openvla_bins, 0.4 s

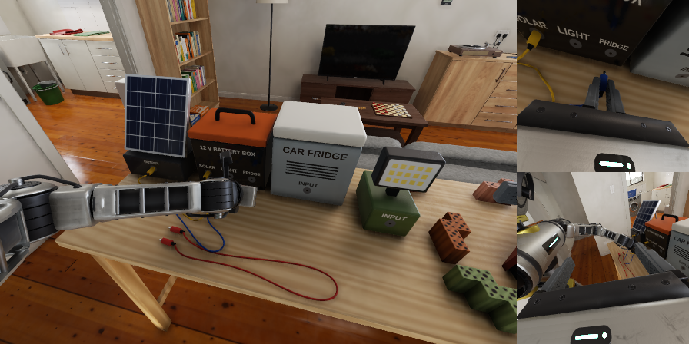R 220 53 154, -94 -16 31, 35 -55 76, 110. L -46 59 613, 16 7 98, 98 13 -17, 13. Base. Camera 492, 0 -78 -62

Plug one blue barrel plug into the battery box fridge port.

128 128 128 128 128 128 255 137 122 148 128 130 130 1 128 128 128
